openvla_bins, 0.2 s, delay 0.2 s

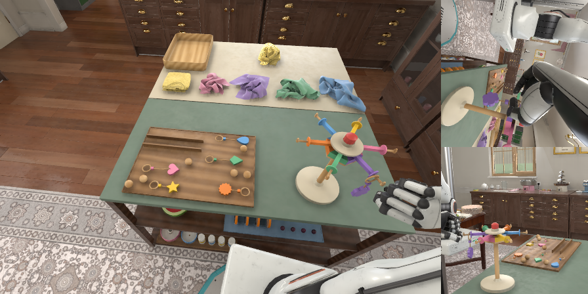R 453 120 614, -43 -30 85, -89 32 -33, 2, tips 24 49 154, 25 84 157, 9 62 105, -14 57 94, -30 55 85. Base. Camera 1588, 0 -62 -79

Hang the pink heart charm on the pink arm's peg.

125 123 131 128 128 128 5 128 128 128 128 128 128 128 128 128 128 128 128 128 128 128 128 128 128
